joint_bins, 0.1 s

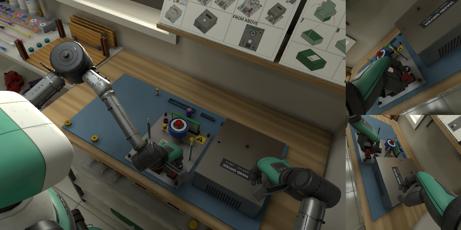R joints 110 61 -84 83 115 -74 -39, 577 -271 168, 0 0 -100, 49 87 0, 11, tips 15 34 125, 24 60 126, 6 60 125, -10 40 66, -21 39 59. L joints 126 11 -111 110 74 -83 118, 463 -39 62, -1 0 -100, -95 -32 1, 15, tips 15 -33 124, 24 -63 125, 6 -62 125, -10 -42 56, -22 -42 51. Torso joints 186. Base. Camera 174 -356 811, 44 50 -75, 78 -63 4

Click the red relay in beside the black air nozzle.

128 128 128 128 128 128 128 30 128 128 128 128 128 128 128 128 128 128 128 128 128 128 128 128 126 127 128 126 127 130 1 128 128 128 128 128 128 128 128 128 128 128 128 128 128 128 128 128 128 128
